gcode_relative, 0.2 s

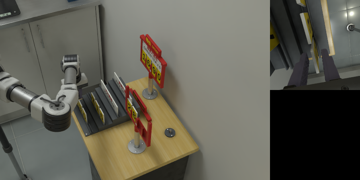R 553 97 65, -1 0 -100, -96 -28 1, 25. Camera 623 -1024 1288, 13 67 -73, 99 -17 1

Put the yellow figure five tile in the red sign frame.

G91 G1 X0.0 Y0.0 Z0.0 A0.0 B0.0 C0.0 S0.0
